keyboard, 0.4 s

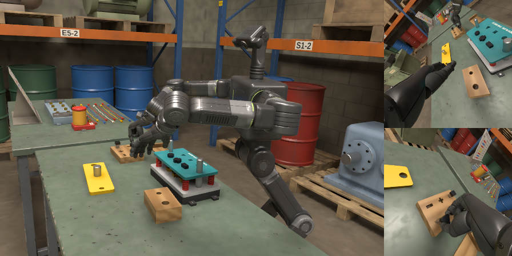R -249 503 1471, 0 100 0, -87 0 50, 11, tips 15 27 125, 16 63 126, 7 44 67, -10 40 60, -21 40 55. L -87 372 913, 0 100 0, 64 0 -77, 23, tips 69 -88 86, 31 -122 114, 6 -130 121, -20 -123 115, -44 -104 100. Base. Camera 589, 1 27 96, 100 -5 0

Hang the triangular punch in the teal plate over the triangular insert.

R> d8 r81 s6 q2 x11 thumb 1 1 0 middle 0 1 -3 ring 0 1 -1 little -1 1 -3 L> x1
